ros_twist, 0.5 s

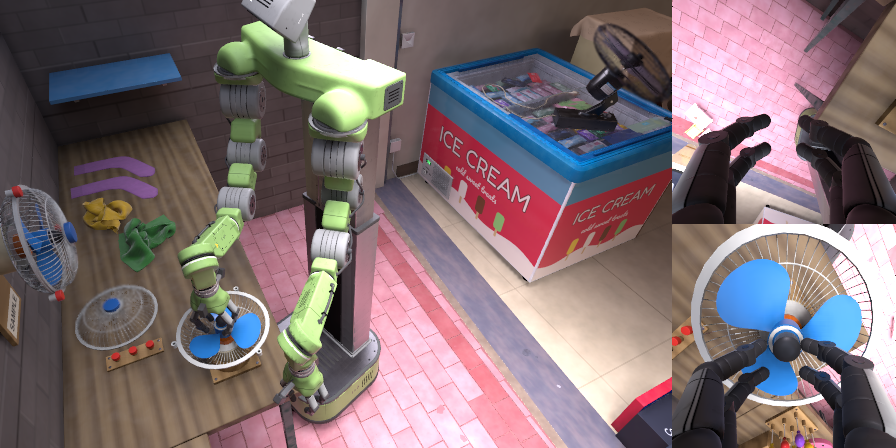R 463 131 184, 0 -1 -100, -60 80 0, 37, tips 18 -26 147, 18 26 146, -18 26 147, -18 -26 147. L 410 424 125, 0 -1 -100, 13 -99 0, 30, tips 18 23 147, 18 -23 147, -18 -23 146, -18 23 147. Base. Camera 717 860 1196, -51 -53 -68, -72 69 0

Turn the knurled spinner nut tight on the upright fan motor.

right_twist: {linear: {x: -0.033, y: 0.018, z: -0.001}, angular: {x: 0.00, y: 0.00, z: 2.06}}
right_gripper: {position: 0.037}
right_thumb: {thumb_x: 0.000, thumb_y: 0.000, thumb_z: 0.000}
right_index: {index_x: 0.000, index_y: 0.000, index_z: 0.000}
right_middle: {middle_x: 0.000, middle_y: 0.000, middle_z: 0.000}
right_ring: {ring_x: 0.000, ring_y: 0.000, ring_z: 0.000}
left_twist: {linear: {x: 0.000, y: 0.000, z: 0.000}, angular: {x: 0.00, y: 0.00, z: 0.00}}
left_gripper: {position: 0.030}
left_thumb: {thumb_x: 0.000, thumb_y: 0.000, thumb_z: 0.000}
left_index: {index_x: 0.000, index_y: 0.000, index_z: 0.000}
left_middle: {middle_x: 0.000, middle_y: 0.000, middle_z: 0.000}
left_ring: {ring_x: 0.000, ring_y: 0.000, ring_z: 0.000}
cmd_vel: {linear: {x: 0.000, y: 0.000}, angular: {z: 0.000}}
